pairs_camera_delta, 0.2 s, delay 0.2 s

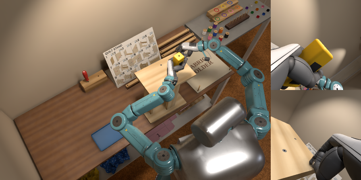R 261 -209 1501, -48 46 75, -84 -48 -25, 0, tips 21 44 80, 18 43 122, 6 44 75. L 259 -165 1285, 84 -50 20, 53 73 -43, 0, tips 19 -39 119, 21 -52 122, 5 -41 119. Base. Camera 2397, -2 -51 -86

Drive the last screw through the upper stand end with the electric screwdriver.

R: position x=+0 y=+9 z=+20 rotation rx=-0.9 ry=+1.1 rz=-1.0 thumb thumb_x=+0 thumb_y=+0 thumb_z=+1 index index_x=+2 index_y=-9 index_z=-4 middle middle_x=+0 middle_y=+0 middle_z=+0 | L: position x=+1 y=+3 z=+17 rotation rx=+0.0 ry=+2.4 rz=+0.2 thumb thumb_x=+2 thumb_y=-24 thumb_z=-11 index index_x=-1 index_y=+21 index_z=-10 middle middle_x=+0 middle_y=+3 middle_z=-2 | base forward=+0 left=+0 turn_left=+0.0
